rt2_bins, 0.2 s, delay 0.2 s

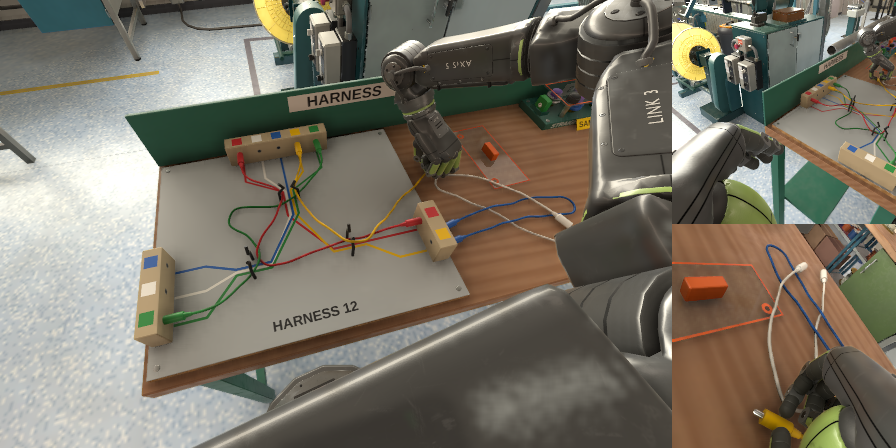R 426 -391 4, 1 1 -100, -91 -42 -1, 3, tips 18 32 107, 19 56 108, 7 43 74, -10 40 66, -21 40 59. L 395 457 258, -34 -51 -79, -77 64 -8, 96, tips 15 12 123, 21 -106 124, 4 -106 125, -13 -107 122, -28 -104 102. Base. Head -23 57. Camera 87 -26 486, 51 -21 -84, -39 -92 0

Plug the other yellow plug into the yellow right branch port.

0 128 128 129 128 128 128 255 129 135 123 129 122 122 128 128 127 128 128 127 129 128 127 128 128 128 128 128 128 0 128 128 128 128 128 128 128 128 128 128 128 128 128 128 128 128 128 128 128 128
